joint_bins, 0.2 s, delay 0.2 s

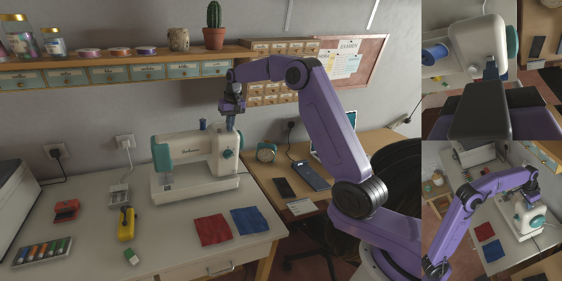R joints -20 25 39 70 -1 66 15, 612 -1 305, 10 -3 -99, -33 -94 0, 0. Camera 53 488 699, 69 -49 -53, -58 -82 0

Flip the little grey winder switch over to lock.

130 126 132 122 128 131 128 0
